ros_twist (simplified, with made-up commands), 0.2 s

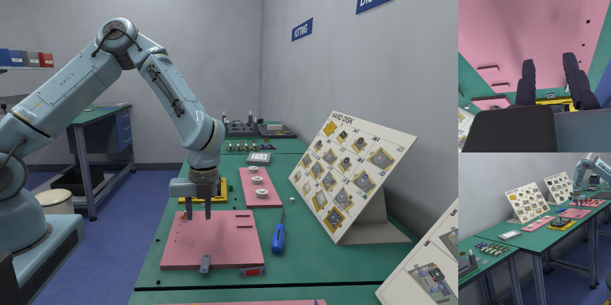R 65 -458 898, 1 -1 -100, -4 100 -1, 31. Base. Camera -508 -496 1219, 96 -3 -29, -3 -100 0

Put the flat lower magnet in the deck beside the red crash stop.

twist: {linear: {x: -0.239, y: -0.053, z: -0.058}, angular: {x: 0.01, y: -0.01, z: -0.29}}
gripper: {position: 0.031}
cmd_vel: {linear: {x: 0.000, y: 0.000}, angular: {z: 0.00}}
